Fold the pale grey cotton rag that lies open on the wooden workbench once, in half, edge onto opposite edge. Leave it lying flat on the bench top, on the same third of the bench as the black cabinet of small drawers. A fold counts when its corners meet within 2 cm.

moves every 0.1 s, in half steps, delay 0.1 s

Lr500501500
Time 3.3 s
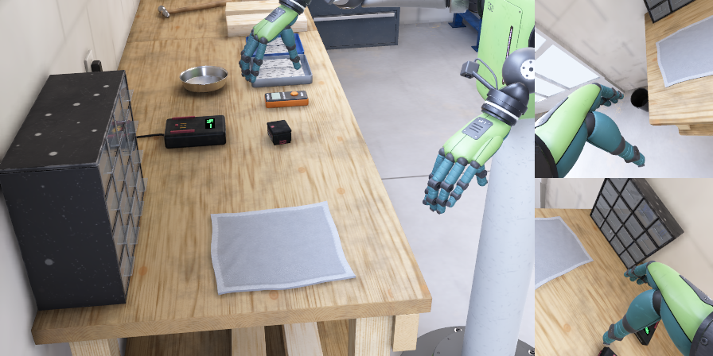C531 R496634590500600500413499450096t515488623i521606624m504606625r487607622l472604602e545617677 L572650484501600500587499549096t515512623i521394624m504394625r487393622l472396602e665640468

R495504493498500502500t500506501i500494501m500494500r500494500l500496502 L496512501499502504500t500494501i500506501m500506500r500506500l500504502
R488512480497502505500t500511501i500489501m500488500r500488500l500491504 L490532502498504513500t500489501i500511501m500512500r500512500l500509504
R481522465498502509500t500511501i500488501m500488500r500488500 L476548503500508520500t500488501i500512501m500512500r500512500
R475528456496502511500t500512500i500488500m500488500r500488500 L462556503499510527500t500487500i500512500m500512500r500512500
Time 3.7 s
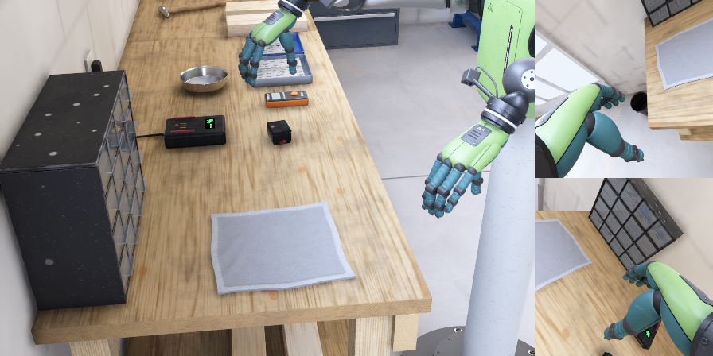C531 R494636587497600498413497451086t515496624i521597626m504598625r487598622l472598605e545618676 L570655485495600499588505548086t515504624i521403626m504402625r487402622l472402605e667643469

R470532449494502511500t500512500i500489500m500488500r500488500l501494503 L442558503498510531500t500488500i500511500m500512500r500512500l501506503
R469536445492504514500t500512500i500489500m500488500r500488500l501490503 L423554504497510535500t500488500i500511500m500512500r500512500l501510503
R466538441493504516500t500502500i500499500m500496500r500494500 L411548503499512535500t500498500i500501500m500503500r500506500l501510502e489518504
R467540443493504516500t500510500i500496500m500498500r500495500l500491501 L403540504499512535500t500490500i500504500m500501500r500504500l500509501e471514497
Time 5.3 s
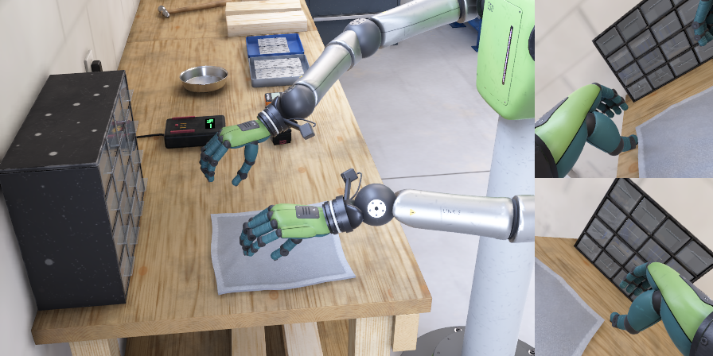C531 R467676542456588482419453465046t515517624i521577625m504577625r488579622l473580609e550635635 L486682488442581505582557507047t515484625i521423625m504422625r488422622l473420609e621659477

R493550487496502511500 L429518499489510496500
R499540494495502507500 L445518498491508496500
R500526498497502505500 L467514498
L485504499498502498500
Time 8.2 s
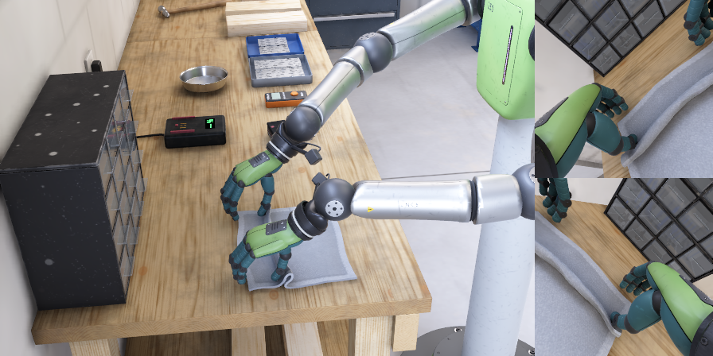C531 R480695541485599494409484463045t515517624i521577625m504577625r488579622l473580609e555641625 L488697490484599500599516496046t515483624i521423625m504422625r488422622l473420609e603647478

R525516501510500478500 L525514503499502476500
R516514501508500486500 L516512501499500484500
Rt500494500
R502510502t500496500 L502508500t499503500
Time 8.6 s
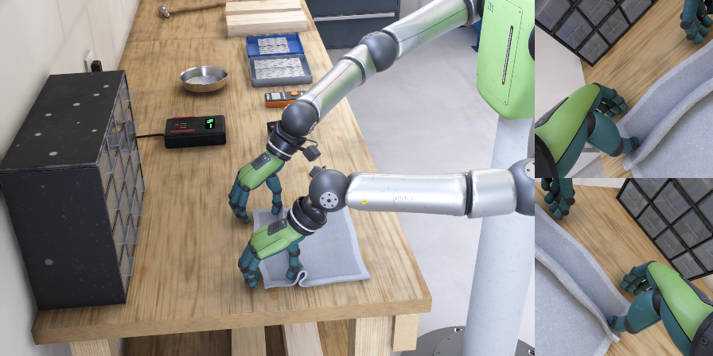C531 R485696541500600500407500462051t515511625i521577625m504577625r488579622l473580609e557638620 L493699490500600500600500495050t516487624i521423625m504422625r488422622l473420609e601646479

Rt500497500 Lt499502501
Rt500499500 Lt499501501
hold
Rt499502499i500496500m500496500r500495500l500496500 Lt499496500i500505500m500505500r500505500l500505500
Rt500504499
Rt500505499i500496500m500496500r500495500l500496500 Lt500495499i500505500m500505500r500505500l500505500
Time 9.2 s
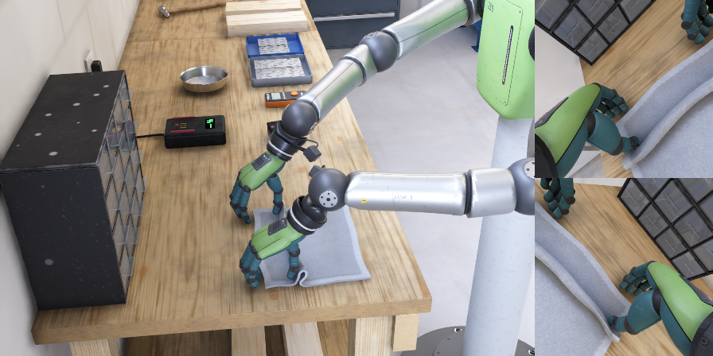C531 R486696541500600500407500462049t515511624i521575625m504575625r488576622l473578609e557638620 L494699490500600500600500496046t515486625i521425626m504425625r488424622l473422609e601646479

Rt500506500i500496500m500496500r500495500l500496500 Lt500495499i500505500m500505500r500505500l500505500
Rt500506500i500496500m500496500r500495500l500496500 Lt500495500i500505500m500505500r500505500l500505500
Ri500496500m500496500r500495500l500496500 Lt500495500i500506500m500505500r500505500l500505500
Rt500506500i500496500m500496500r500495500l500495500 Lt500494500i500506500m500505500r500505500l500505500
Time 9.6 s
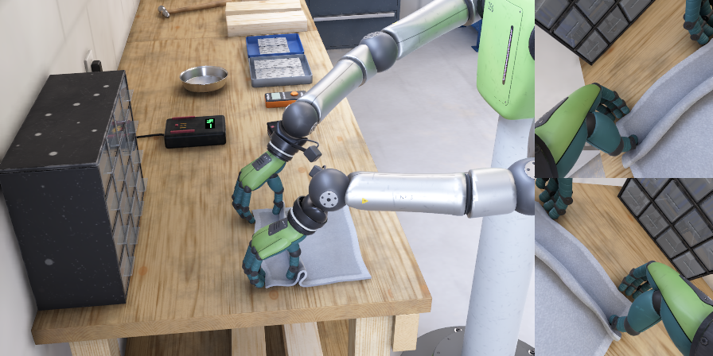C531 R486696541500600500407501462042t515513624i521570625m504570625r488570622l473573609e557639620 L494699490501600500600499496038t515484624i521431626m504431625r488431622l472429609e601646479

Rt500506500i500496500m500496500r500495500l500495500 Li500506500m500505500r500505500l500505500
Rt500507500i500496500m500496500r500495500l500495500 Lt500494500i500506500m500505500r500505500l500505500
Ri500496500m500496500r500495500l500495500 Lt500494500i500506500m500505500r500505500l500505500
Rt500507500i500496500m500496500r500495500l500495500 Lt500493500i500506500m500505500r500505500l500505500
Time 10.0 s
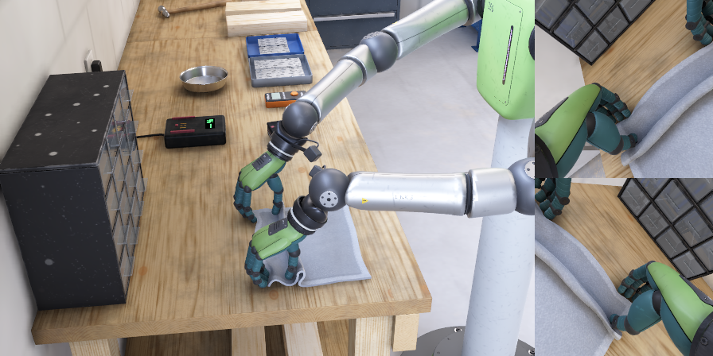C531 R486696541500600500407501462036t515514624i521566625m504565625r488564622l473567609e557639620 L494699490501600500600499496028t515481625i521439626m504437625r488437622l472435609e601646479

Rt500507500i500496500m500496500r500494500l500495500 Lt500492500i500506500m500505500r500505500l500505500
Rt500503500i500495500m500496500r500494500l500495500 Lt500492500i500506500m500505500r500505500l500505500
Ri500495500m500496500r500494500l500495500 Lt500492500i500507500m500505500r500505500l500505500
Ri500495500m500496500r500494500l500494500 Lt500491499i500507499m500505500r500505500l500505500
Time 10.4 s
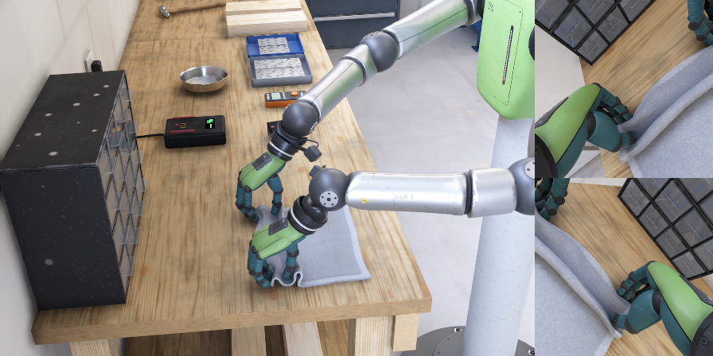C531 R486696541500600500407501462029t515516624i521560625m504560625r488557622l472561609e557639620 L494699490501600500600499496017t515476625i521446626m504444625r488443622l472441609e601646479

Ri500495500m500496500r500494500l500494500 Lt500491499i500507498m500505500r500506500l500506500
Ri500495500m500496500r500494500l500494500 Lt500491500m500505500r500506500l501506500
Ri500495500m500496500r500495499l500494500 Lt500495500m500505500r500506500l501506500
Ri500494500m500496500l500494500 Lt500495499i500501500m500501500
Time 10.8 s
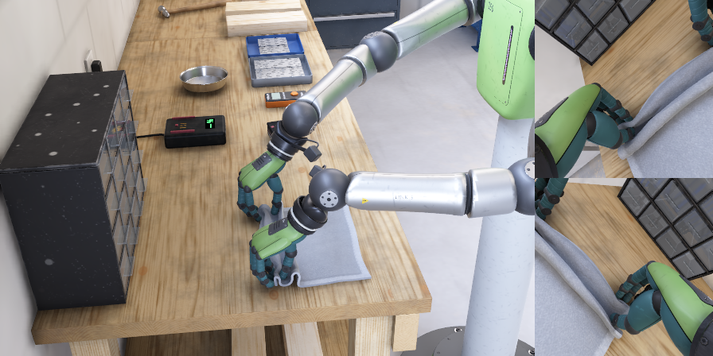C531 R486696541500600500407500462024t515516624i521555626m504555625r487549622l472554610e557639620 L494698490500600500600500496005t515471625i521452625m504450626r487450622l472448609e601646479

Rt500502500i500494499m500496500 Lt501488497i499505499m500503499
Ri500494498m500495500 Lt502482495i499508497m500504498
Ri500496499m500495500 Lt502481494i499509496
Rt500506500i500499500m500498500
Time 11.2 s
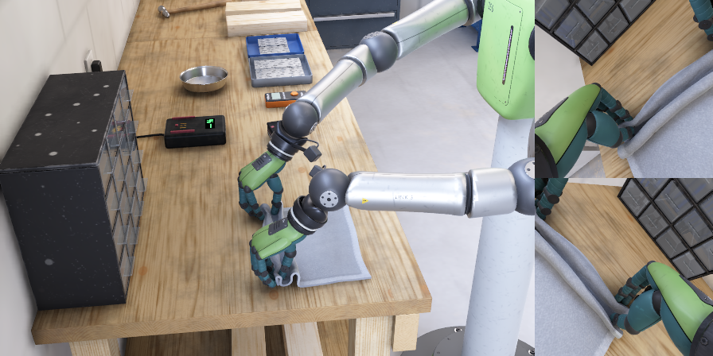C531 R486696541500600500407500462018t515516624i521547624m504550625r487547621l472549610e557639620 L494699490500600500600500496002t515469625i521452625m504452625r488453622l473451609e601646479

Rt501514499i500499500m500500499 Lm501504498
Rt501520497i499495498m500499498
Rt502523496i499493497m500496498
Rt501517496i499493497
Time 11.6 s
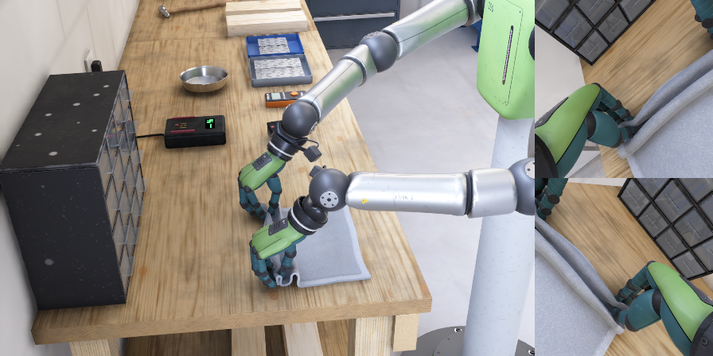C531 R486696541500600500407500462005t515527623i521545624m504548624r487547621l472548610e557639620 L494699490500600500600500496001t515468625i522452625m504452625r488453622l473451609e601646479

hold
R498502500t501513497m500497500 L498504500
R498492502t501514497 L498494500
R498478502498500502500m501496499 L500480500500500502500
R500464500497500505500t501515497e482482524 L502464500501500506500
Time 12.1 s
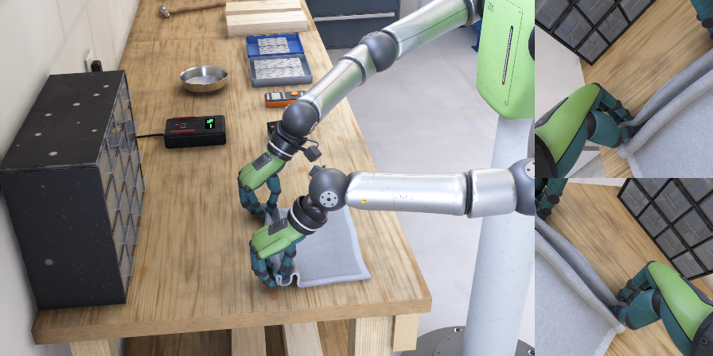C531 R486696541500600500407500462002t515529624i521546624m504546625r487547621l472548610e557639621 L494698490500600500600500495001t515468625i522452625m504452625r488453622l473451609e601645478

R504456501497500507500e479472528 L504456499502500508500
R509456502499500506500e479472530 L508456500501500506500
R509466502499500504500e484482525 L511464502499500506500
R506482501
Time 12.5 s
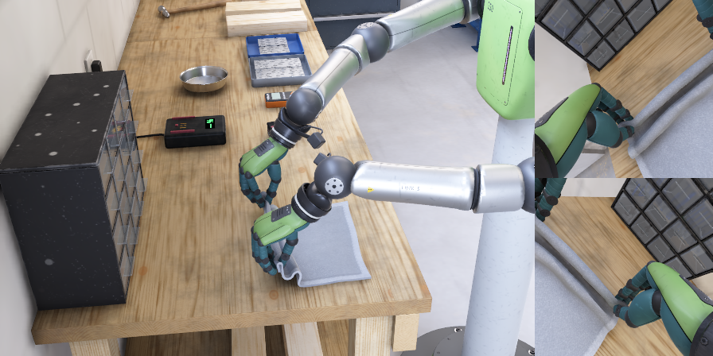C531 R486687542496600499408496462001t515531624i521547625m505547625r487547621l472548610e553634627 L494690490496600500600504496001t515468625i522451625m504452625r488453622l473451609e604643476

Rt501514496 L500498500500500500500
hold
hold
hold
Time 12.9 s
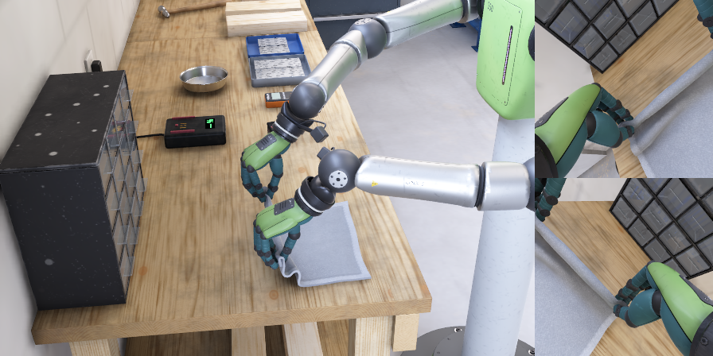C531 R487685542495600498408495462001t515531624i521547625m505547625r487547621l472548610e552633628 L495688490495600500600505496001t515468625i522451625m504452625r488453622l473451609e605642475

R504484499498498502500 L504484499500502502500
R513466502497498505500 L510468500501504506500
R529460505497498507500 L527462503502506508500
R548466507497498507500 L544470508502508508500
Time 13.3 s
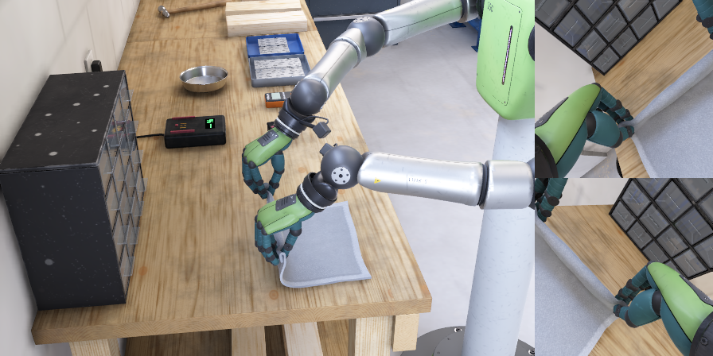C531 R488682542493600497408493461001t515531624i521547625m505547625r487547621l472548610e551632631 L496684490493600500600507494001t515468625i522451625m504452625r488453622l473451609e607641474

R567480510496498509500 L560484507502508510500t501483495e567476467
R578494512496498509500e489504547 L571498509502510510500
R580512511496498509500e493512538 L573514508502510510500
R575526510496498509500e497522529 L567526508502510512500
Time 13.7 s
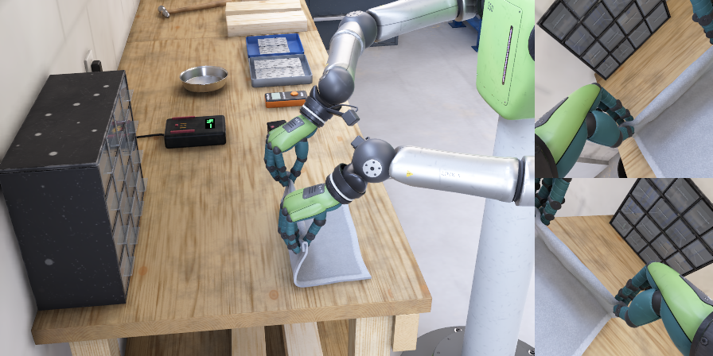C531 R501677543487599494409485460001t515531624i521547625m505547625r487547621l472548610e547632641 L508680492486599502598514488001t515467625i522451625m504452625r488453622l473451609e620637467

R565540508496498509500e502528520 L556536506502508510500
R552544506498498509500 L546542505502508508500
R535544503499498506500 L531540504502506508500
R525538501499498504500 L522536500501504506500
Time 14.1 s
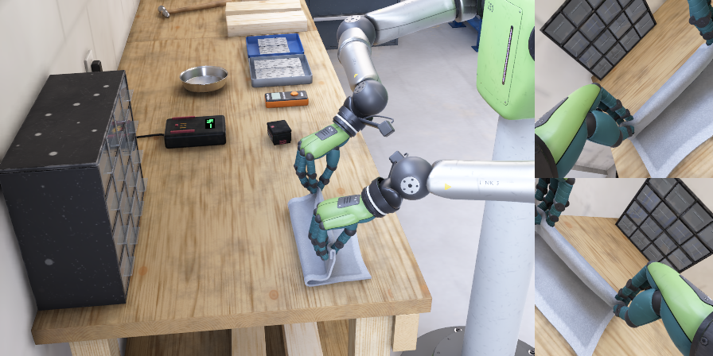C531 R515684545479597491411477460001t515531624i521548625m505547626r488547621l472548609e548637646 L520687494478598504596522482001t516467625i522451625m504451626r488453622l473451609e634632464

R516530501498500502500 L514528499501504504500
R509522502498500502500 L508520500501504504500
R504512501
R500502500
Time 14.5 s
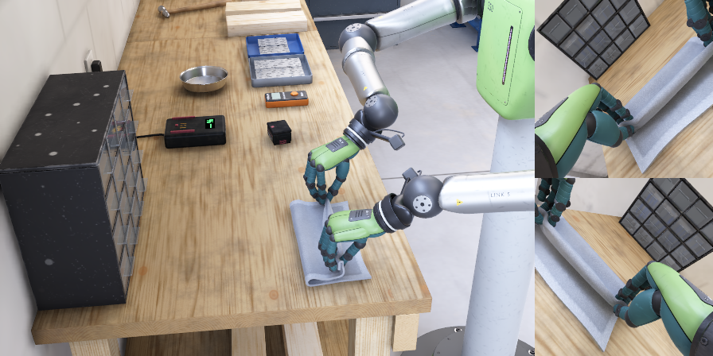C531 R519691545477597490412475460001t515531624i521548625m505547626r488547621l472548609e549642647 L523693494475597505594526479001t516467625i522451625m504451626r488453622l473451609e637632463

hold
L500502500
hold
Rt501509497i500497499m499501499r499505501l499505501 Lt500489496i498504498m500499499r499495500l498495501
Rt500499499i501513502m499510499r499517502l498517502 Lt500502499i499489501m499486501r499487501l497485501
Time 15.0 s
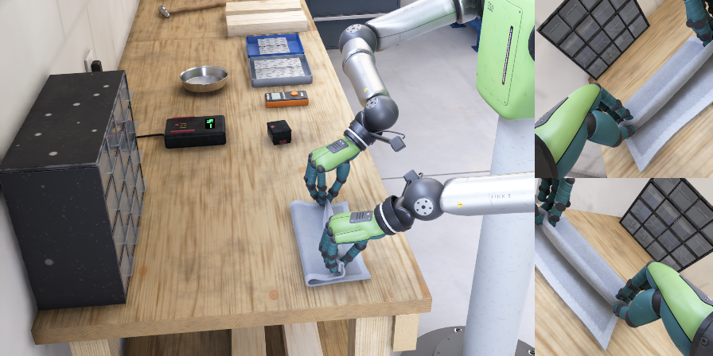C531 R519691545477597489412474460001t515531624i521548625m505547626r488547621l472548609e549642647 L524694494474597506594526479001t516467625i522451625m504451626r488453622l473451609e637632463

Rt500489500i500522501m499525500r500528502l499524500 Lt499513500i500478501m500474502r499477502l499477501
Rt500487501i500525500m500522500r500520500l501524499 Lt500516500i499480500m500479500r500476501l501478499
Rt500489501i499518499m500513500r501508498l502513498 Li499484499r501485499l502487499
Ri500510499m500508500r501504498l502506499 Lm500495498r501493498l502493499
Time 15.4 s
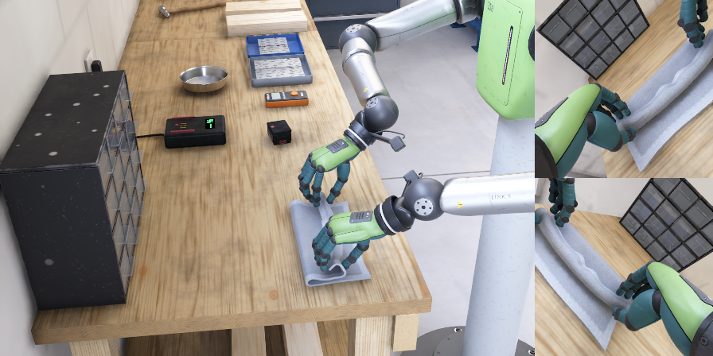C531 R519691545477597489412474460028t515523624i521566627m504568625r487571623l471572610e549642647 L524694494474597505594526479030t515476624i521432626m504429627r486431624l471430611e637632463

Ri500503499
hold
Li501500500
hold
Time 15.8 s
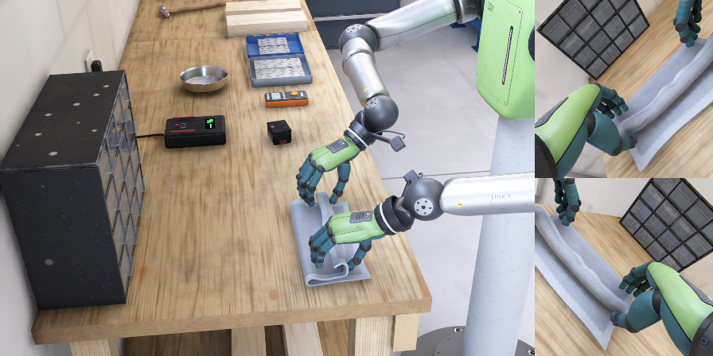C531 R519691545477597489412474460042t515518624i521575625m504575625r488575621l473577609e549642647 L524694494474597506594526479042t515482624i520425625m504425625r487425622l473423610e637632463

R506500501503500493500 L506500501498500492500
R516500499506500487500 L515500503497500484500
R526500499509500482500 L527500503496500480500
R537502501510500480500 L537500503494500477500
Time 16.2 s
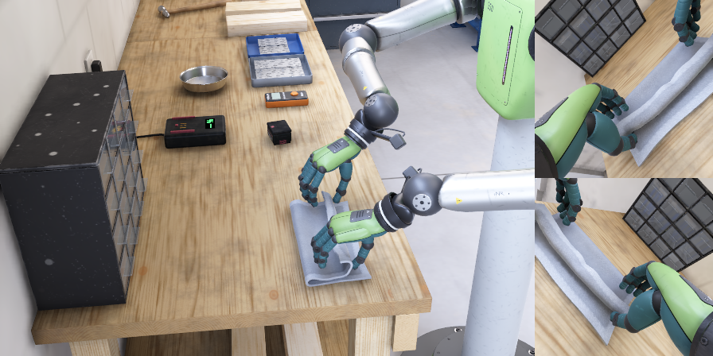C531 R522691545483598492411481459042t515518625i521575625m504576625r488575621l473577609e549642646 L526694494482598504596519479043t515482624i521425625m504424625r487425622l473423610e637631463

R543500502510500480500e500490488 L543500502494500477500
R547498503508500480500e500490490 L545498504496500480500
R544486504506500487500 L543488502497500486500
R538472505 L538472499
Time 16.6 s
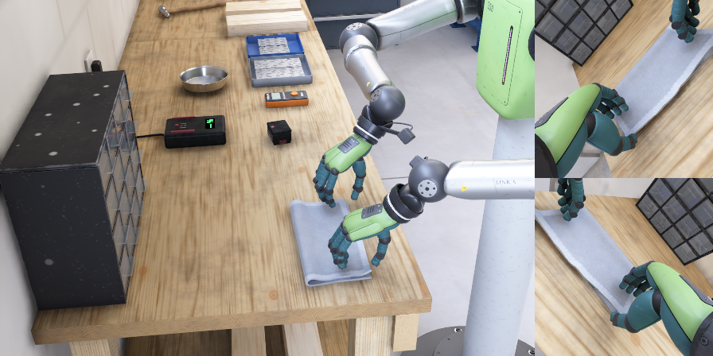C531 R531691546498600499409497458042t515518625i521575625m504576625r488575621l473577609e549640644 L536694495497600501598503479043t515482624i521425625m504424625r487425622l473423610e639628463

R528450509500500502500 L529450494500500502500
R519432513497500507500 L522432490503500507500
R510418519496500509500e487458517 L513418483502500510500
R502414522498500509500e486452521 L506414480502500508500
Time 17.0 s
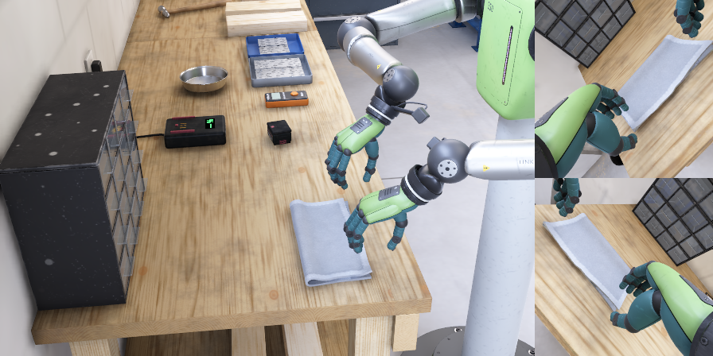C531 R537679548495600498409494458042t515518625i521575625m504576625r488575621l473577609e548637645 L542682493495600501598505479043t515482624i521425625m504424625r487425622l473423610e646620462

R498418523498500509500e488458521 L502418477503500507500
R496428523495500507500e492466522 L499430476503500507500
R496450519497500507500 L499448482502500508500
R496468513499500504500 L500468488501500506500
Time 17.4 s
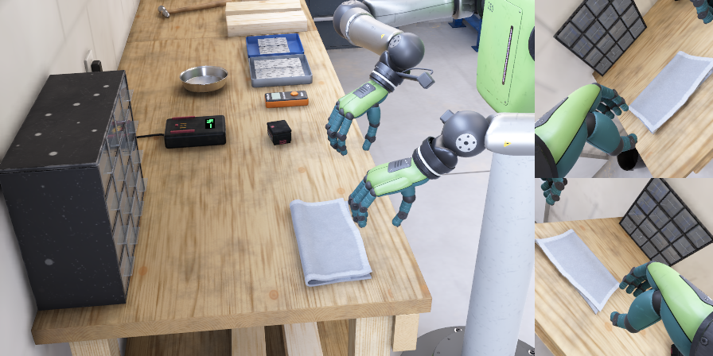C531 R536662553489599495410488459042t515518625i521575625m504576625r488575621l473577609e545628649 L542665488489599503597512479043t515482624i521425625m504424625r487425622l473423610e652613462

R499484506 L499484494
L499494496
hold
hold
R500500498
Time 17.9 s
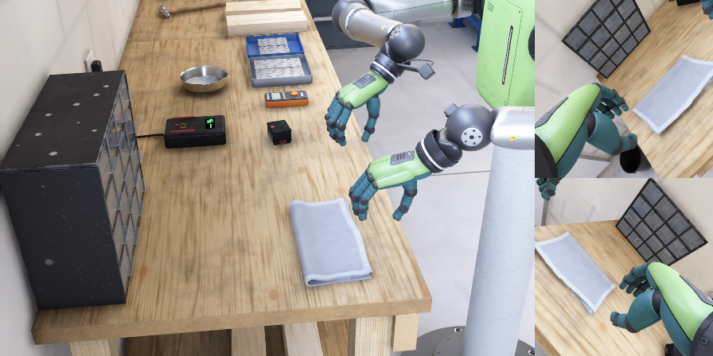C531 R536660555488599494410486459042t515518625i521575625m504576625r488575621l473577609e545626651 L542662487487599503597514479043t515482624i521425625m504424625r487425622l473423610e654611462

hold
R500500500
hold
hold
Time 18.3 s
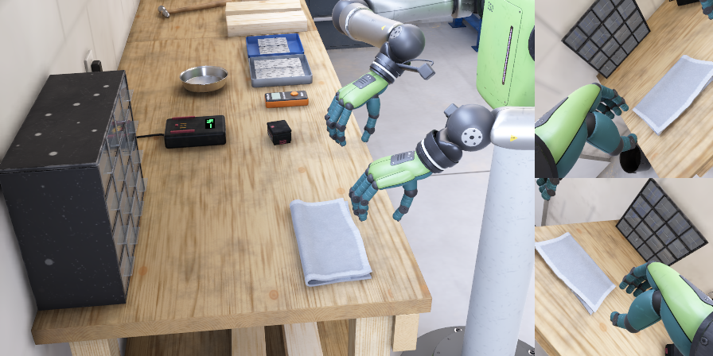C531 R536660554488599494410486459042t515518625i521575625m504576625r488575621l473577609e545626651 L542662487487599503597514479043t515482624i521425625m504424625r487425622l473423610e654611462

hold
hold
hold
hold
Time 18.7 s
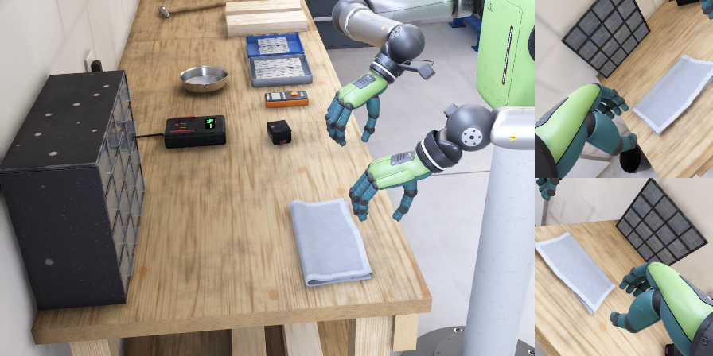C531 R536660554488599494410486459042t515518625i521575625m504576625r488575621l473577609e545626651 L542662487487599503597514479043t515482624i521425625m504424625r487425622l473423610e654611462

done
